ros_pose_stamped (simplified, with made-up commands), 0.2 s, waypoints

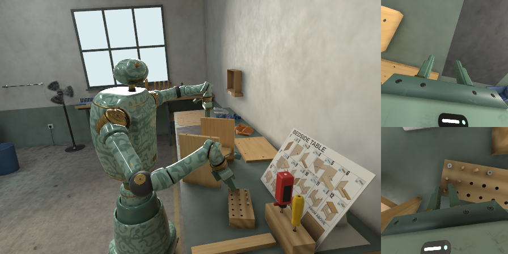R 584 -235 886, 38 17 -91, 42 -91 0, 19. L 426 373 1012, -1 -1 -100, -28 96 0, 50. Base. Camera 575 -1039 1443, -18 93 -32, 98 17 -7
right_pose: {position: {x: 0.5838, y: -0.2348, z: 0.8864}, orientation: {x: -0.953, y: -0.212, z: -0.210, w: 0.045}}
right_gripper: {position: 0.0190}
left_pose: {position: {x: 0.4263, y: 0.3726, z: 1.0115}, orientation: {x: 0.142, y: -0.990, z: 0.003, w: 0.006}}
left_gripper: {position: 0.0498}
base: {forward: 0.0000, left: 0.0000, turn_left: 0.000}

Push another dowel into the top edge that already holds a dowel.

right_pose: {position: {x: 0.5835, y: -0.2348, z: 0.8866}, orientation: {x: -0.953, y: -0.212, z: -0.210, w: 0.045}}
right_gripper: {position: 0.0000}
left_pose: {position: {x: 0.4263, y: 0.3727, z: 1.0114}, orientation: {x: 0.142, y: -0.990, z: 0.003, w: 0.007}}
